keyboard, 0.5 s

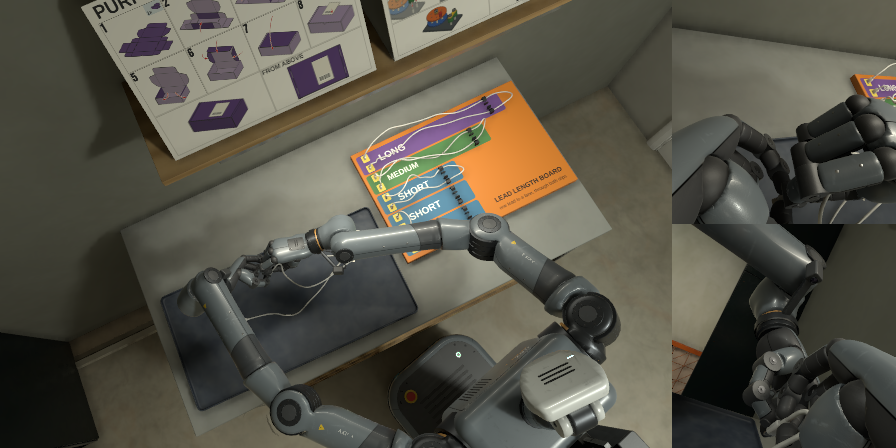R -247 1355 282, -60 73 -32, -76 -65 -4, 0, tips 17 36 107, 25 53 108, 6 44 65, -13 41 58. L -245 1365 276, 85 52 -7, 24 -50 -83, 0, tips 17 -35 107, 25 -55 109, 6 -45 63, -14 -43 56. Base. Camera 1508, -5 96 29, 100 5 0

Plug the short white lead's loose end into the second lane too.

R> thumb 0 1 -1 index 0 -1 0 middle 0 1 -1 ring 0 1 -1 L> thumb -3 13 5 index 1 -11 6
